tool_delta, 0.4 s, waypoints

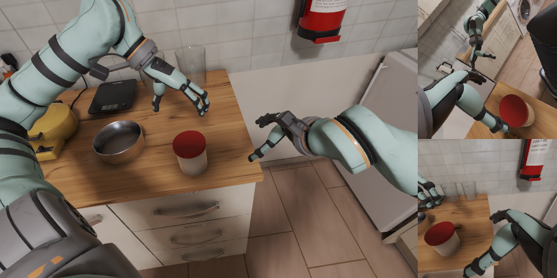R 72 343 317, -70 70 16, 30 8 95, 81, tips 13 -19 99, 18 96 100, 3 98 100. L -90 288 364, -1 100 -1, -98 0 20, 81, tips 13 13 101, 18 -91 101, 3 -96 101. Camera 500, -6 73 69, 100 8 0

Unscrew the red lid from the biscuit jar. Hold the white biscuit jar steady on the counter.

R499526593511542483500t500499499i500503498m500501499 L490497552500499559500t500506497i500493497m500498499
